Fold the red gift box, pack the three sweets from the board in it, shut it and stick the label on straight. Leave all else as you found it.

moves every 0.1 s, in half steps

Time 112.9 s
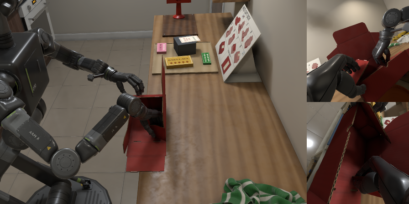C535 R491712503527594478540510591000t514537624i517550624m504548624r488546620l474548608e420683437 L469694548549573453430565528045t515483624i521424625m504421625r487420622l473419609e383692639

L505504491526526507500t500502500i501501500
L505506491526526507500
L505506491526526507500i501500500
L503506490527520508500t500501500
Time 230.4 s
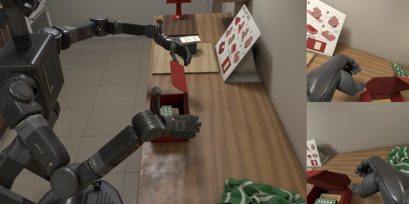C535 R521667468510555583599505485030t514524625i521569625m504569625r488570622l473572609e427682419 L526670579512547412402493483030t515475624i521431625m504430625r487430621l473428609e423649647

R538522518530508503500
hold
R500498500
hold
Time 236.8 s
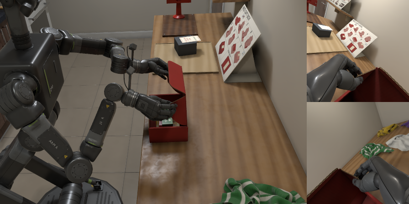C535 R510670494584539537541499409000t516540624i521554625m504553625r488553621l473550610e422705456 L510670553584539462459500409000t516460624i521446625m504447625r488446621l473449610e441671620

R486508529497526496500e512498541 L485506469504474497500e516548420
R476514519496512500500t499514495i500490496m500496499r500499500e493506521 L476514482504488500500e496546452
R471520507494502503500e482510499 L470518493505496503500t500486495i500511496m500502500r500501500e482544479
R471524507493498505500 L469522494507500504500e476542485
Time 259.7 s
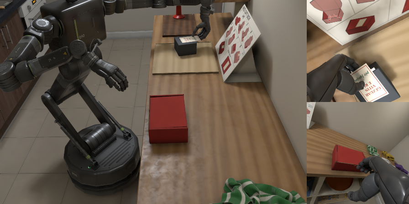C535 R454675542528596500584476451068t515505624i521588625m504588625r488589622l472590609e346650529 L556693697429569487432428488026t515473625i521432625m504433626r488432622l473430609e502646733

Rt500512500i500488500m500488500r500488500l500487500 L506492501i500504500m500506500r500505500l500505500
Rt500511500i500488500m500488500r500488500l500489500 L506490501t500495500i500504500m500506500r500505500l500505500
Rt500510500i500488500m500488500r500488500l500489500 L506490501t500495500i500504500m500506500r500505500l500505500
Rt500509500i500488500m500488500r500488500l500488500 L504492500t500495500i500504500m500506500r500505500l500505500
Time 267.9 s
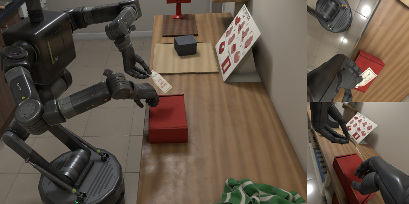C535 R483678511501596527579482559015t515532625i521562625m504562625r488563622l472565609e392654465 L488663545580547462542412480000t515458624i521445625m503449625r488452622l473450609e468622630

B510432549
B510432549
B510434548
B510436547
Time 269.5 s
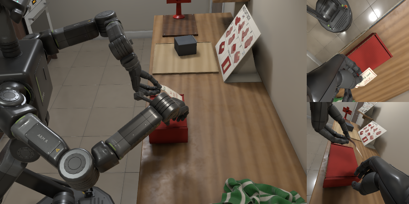C535 R507678483490596525549482585015t515532625i521562625m504562625r488563622l472565609e442654405 L497663516588547497547412498000t515458624i521445625m503449625r488452622l473450609e445622586

hold
hold
hold
L499518502
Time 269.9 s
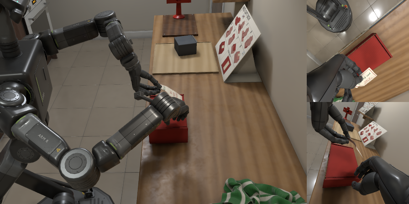C535 R507678483490596525548483586015t515532625i521562625m504562625r488563622l472565609e443654404 L497663516588547498547412499000t515458624i521445625m503449625r488452622l473450609e444622586

L500540500
L502554501500502500500
L503552504
L497550505t497490496i499505498m501506497
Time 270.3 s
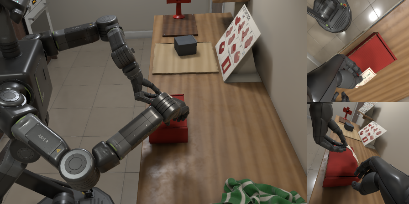C535 R508678483490596525548482586015t515532625i521562625m504562625r488563622l472565609e442654404 L498674516588547497547412498000t515458624i521445625m503449625r488452622l473450609e445627586

L491548504498500499500
L487538502
L486530501
L486526501
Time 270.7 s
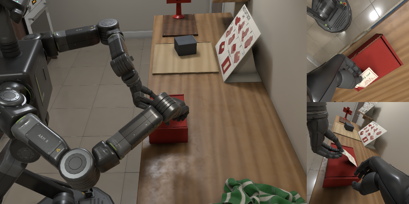C535 R507678483490596525548482586015t515532625i521562625m504562625r488563622l472565609e442654404 L496682516588547497547412499000t515458624i521445625m504449625r488452622l473450609e445632587

L486526501
L486524501
L486524501
L487526502
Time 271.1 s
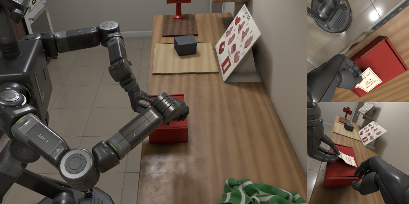C535 R507678483490596525548482586015t515532625i521562625m504562625r488563622l472565609e442654404 L494687516588547497547412499000t515458624i521445625m504449625r488452622l473450609e445635587

L490524501
L493516501
hold
hold
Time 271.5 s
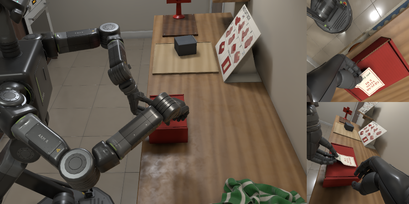C535 R507678483490596525548482586015t515532625i521562625m504562625r488563622l472565609e442654404 L493690516588547497547412499000t515458624i521445625m504449625r488452622l473450609e445637588

hold
hold
hold
L499496502
hold
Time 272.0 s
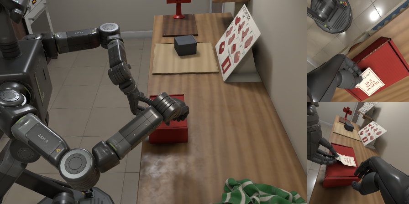C535 R507678483490596525548482586015t515532625i521562625m504562625r488563622l472565609e442654404 L493690516588547497547412499000t515458624i521445625m504449625r488452622l473450609e445637588

hold
hold
R504500527491492500500
R509502550479484500500
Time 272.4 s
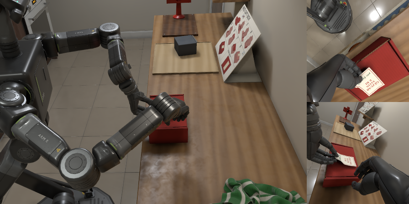C535 R508678484490597524547484587015t515532625i521562625m504562625r488563622l472565609e444654406 L493690516588547497547412499000t515458624i521445625m504449625r488452622l473450609e445637587

R513502568473478499500
R514502567473478499500
R512502566473478499500
R511504563473480499500
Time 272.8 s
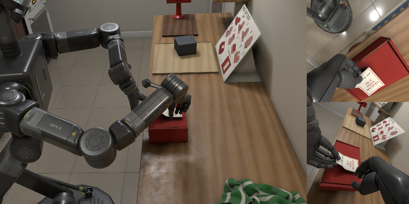C535 R511679495487599506535498594015t515532625i521562625m504562625r488563622l472565609e454649422 L493690517588547497547412499000t515458624i521445625m504449625r488452622l473450609e445637588

R510512565475480500500
R509524564478484499500
R505542557485490499500
R502554547
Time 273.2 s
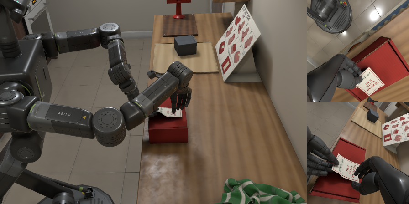C535 R513684508488598487522515596015t515532625i521562625m504562625r488563622l472565609e460646439 L493690516588547497547412499000t515458624i521445625m504449625r488452622l473450609e445637587

R499548527498498499500
R497532510e500512509 L498498499
R497520501e498504499
R498520499
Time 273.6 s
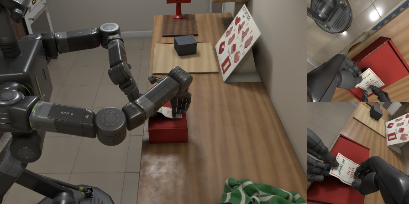C535 R513692512488598486521516596015t515532625i521562625m504561624r488563622l472565609e460649442 L493690516588547497547412499000t514458624i520446625m504448625r488452622l473450609e445637587

R498522499m500501501
R498524499m500502502
R497524496m500504502
Ri500503502m500506503
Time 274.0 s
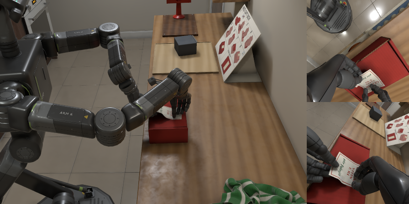C535 R513693512489599488522514597012t515532625i521559624m504557623r488560621l472565609e460650443 L493690516588547497547412499000t514458624i520446625m504447626r488452622l473450609e445637587

R497524494i500504502m500507503r500503501
Rm500508504r500504501
Ri500506502m500509504
Ri500507503m500510505r499504501
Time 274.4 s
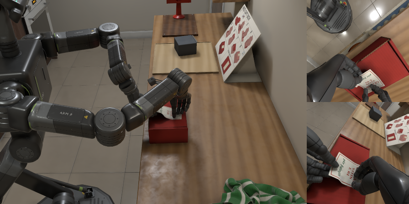C535 R513693512489599488522514597011t515532625i521559624m504558623r488561621l472565609e460650443 L493690516588547497547412499000t514458624i520446625m504447626r488452622l473450609e445637587

Rm500511505r499504501
Ri500508503m500512505
Ri500509503m500512505 Lt499489496i500503499m501509496
Ri500509502m500513505r500502501
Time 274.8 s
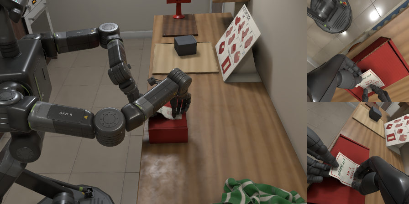C535 R513693512489599488522514597012t515532625i521559625m504559624r487564622l472565609e460650442 L493690516588547497547412499000t514458624i521446625m504447626r488452622l473450609e445637587

Ri501510502m500513505
Rm500514505r500501501
Ri501510502r500500501
Ri500511502m499515505 Lt500494498i500502500m500504498
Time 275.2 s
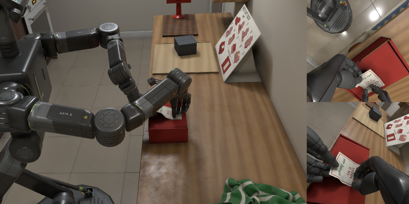C535 R513693512490599488522514597013t515532625i521560625m505560624r487564622l472565609e460650442 L493690516588547497547412499000t514458624i521446625m504448626r488452622l473450609e445637587

L499496502t500499500i499500500m500501500
Ri500511502m499516505r500499500 L499494502t500501500i500499500m500499500r500499500l500499500
Rm499516505 L500494500t500502500i500498500m500498500r500498500l500498500
Ri501511502m499516505 L500494500t500502499i500498499m500498499r500497500l500497500
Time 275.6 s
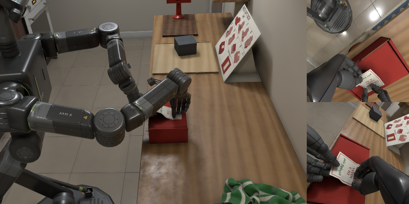C535 R513693512490599488522514597014t515532625i521561625m504560624r487564622l472565609e460650442 L493689516588547497547412499000t514460624i521444625m504446627r488451622l473449609e445637587

Rm499516505r501499500 Lt500503500i500497500m500497499r500496500l500496500
Rm499517505r501499500 L496496503t500508500i500491500m500491499r500489500l500491500
Rr500498500 L490496501t500508500i501490500m501490499r500491500l499490500
Rm499517506 L486496501t501506500i501491499m501492498r500491500l499490500
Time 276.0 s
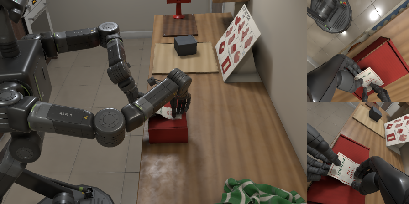C535 R513693512490599488522514597015t515532625i521562625m504561624r488563622l472565609e460650442 L493689516589546497546411499014t514466624i521436626m504437626r488442622l473441609e445637587

Rm499517506 L481498501i501495499r500495500l500494500
Rr500501500 L478500502i500501500
L474500502i500504501m500499498
Rm499518507 L471500503i500506501m500500498
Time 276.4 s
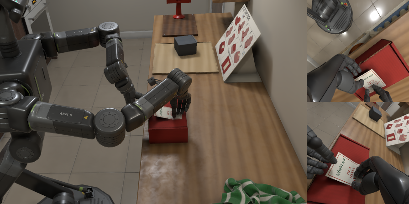C535 R513693512490599488522514597015t515532625i521562625m504562624r488563622l472565609e460650442 L489688516588547497547412499019t515468624i521435625m504435624r488437622l473435609e445636588

L480500503
L478492515m500503501
Rm499518507 L461478538
Ri501510503 L459468567e474474568
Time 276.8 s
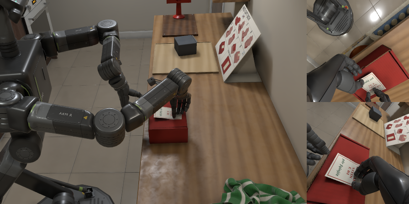C535 R513693512490599488522514597015t515532625i521563625m504562624r488563622l472565609e460650442 L482686521588547497547411499016t515468624i521438626m504437625r488437622l473435609e444635592

L477472588
L496480600
Ri501509502m499518506 L504484605
L504484605
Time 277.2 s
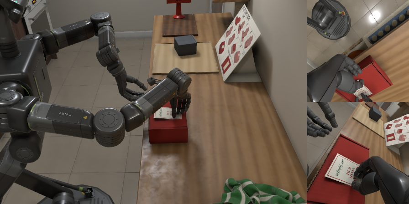C535 R513693512490599488522514597015t515532625i521563626m504562625r488563622l472565609e460650442 L480682538589546497546411499016t515468624i521438626m504437625r488437622l473435609e435632610

Ri501509501m499519506 L504484602
L504484602
L504484602
L503486582
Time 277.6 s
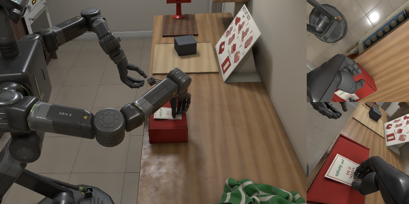C535 R513693512490599488522514597016t515532625i521564626m504561625r488563622l472565609e460650442 L480678561588547497547411499016t515468624i521438626m504437625r488437622l473435609e421632626

Ri500507501 L504492543
Rm499520506
hold
hold
